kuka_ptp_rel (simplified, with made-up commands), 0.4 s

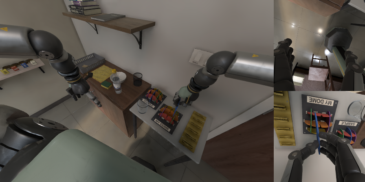R joints 110 27 -107 106 -70 9 85, 533 -72 1000, 13 12 -99, 8 99 13, 0, tips 0 -8 144, 23 7 146, 0 6 146, -23 6 146. L joints 18 124 -12 142 -68 25 -132, 297 406 1053, 0 0 -100, 0 -100 0, 126, tips 0 76 145, 23 -74 147, 0 -74 147, -23 -74 147. Torso joints 736. Base. Camera 127 34 1462, 62 27 -74, 41 -91 0

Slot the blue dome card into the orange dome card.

R: PTP_REL {A1 -2.14, A2 -3.29, A3 0.62, A4 0.35, A5 -0.33, A6 -3.39, A7 12.45}
L: PTP_REL {A1 -0.06, A2 0.01, A3 0.08, A4 0.01, A5 0.00, A6 0.01, A7 0.05}
